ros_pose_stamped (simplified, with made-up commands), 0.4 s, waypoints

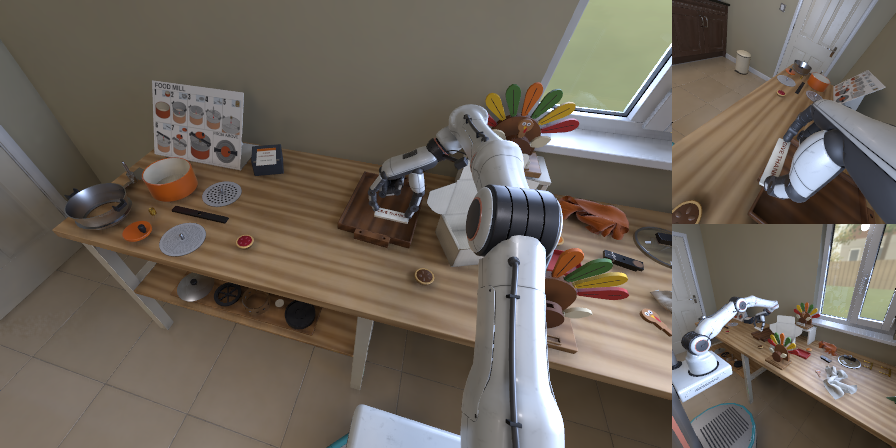R 688 206 980, -22 5 -97, -10 99 7, 50, tips 23 16 177, 21 112 173, 9 64 89, -14 60 80, -31 59 72. Base. Camera 20 180 1599, 66 19 -72, 28 -96 0
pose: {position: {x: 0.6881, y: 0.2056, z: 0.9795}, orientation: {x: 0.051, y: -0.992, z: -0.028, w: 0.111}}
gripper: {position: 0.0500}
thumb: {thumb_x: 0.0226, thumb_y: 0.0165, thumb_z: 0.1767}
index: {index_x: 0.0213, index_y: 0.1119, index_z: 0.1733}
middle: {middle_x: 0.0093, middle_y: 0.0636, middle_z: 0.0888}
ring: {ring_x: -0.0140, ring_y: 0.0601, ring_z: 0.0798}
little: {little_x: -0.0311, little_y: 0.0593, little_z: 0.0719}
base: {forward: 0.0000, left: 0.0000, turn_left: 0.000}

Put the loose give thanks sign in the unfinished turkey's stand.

pose: {position: {x: 0.6789, y: 0.0882, z: 1.0325}, orientation: {x: 0.124, y: -0.986, z: -0.058, w: -0.092}}
gripper: {position: 0.0347}
thumb: {thumb_x: 0.0236, thumb_y: 0.0475, thumb_z: 0.1718}
index: {index_x: 0.0243, index_y: 0.0848, index_z: 0.1665}
middle: {middle_x: 0.0093, middle_y: 0.0636, middle_z: 0.0887}
ring: {ring_x: -0.0141, ring_y: 0.0596, ring_z: 0.0804}
little: {little_x: -0.0303, little_y: 0.0590, little_z: 0.0726}
